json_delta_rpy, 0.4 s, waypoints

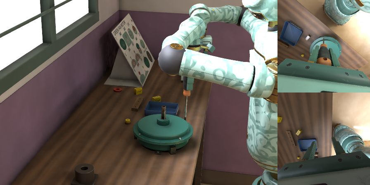R 381 -310 191, 0 0 -100, -99 -17 0, 52. L 386 -27 202, 2 2 -100, -41 91 1, 31. Base. Camera 243 1558 801, 19 -91 -37, -98 -21 1

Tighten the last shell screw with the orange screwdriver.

{"right": {"position": {"x": 0.4, "y": 0.1, "z": -0.2}}, "left": {"position": {"x": 0.8, "y": 0.4, "z": -4.5}, "rotation": {"roll": 0.3, "pitch": 0.9, "yaw": -55.2}, "grip": 0.21}, "base": {"forward": -0.2, "left": -0.1, "turn_left": 0.0}}
